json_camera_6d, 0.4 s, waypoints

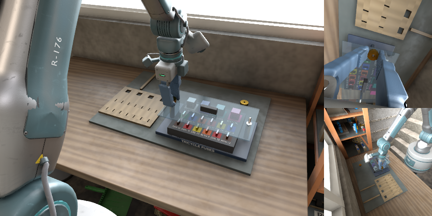R 38 -35 813, 8 73 68, 45 -63 63, 25. Base. Camera 559, -4 -80 -60
{"arm": {"position": [0.038, -0.035, 0.813], "rotation": [-0.889, -0.254, 0.382, 0.451, -0.634, 0.628], "gripper": 0.025}, "base": [0.000, 0.000, 0.000]}

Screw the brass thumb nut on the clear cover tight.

{"arm": {"position": [0.044, -0.031, 0.807], "rotation": [-0.246, -0.574, 0.781, 0.959, -0.263, 0.109], "gripper": 0.000}, "base": [0.000, 0.000, 0.000]}
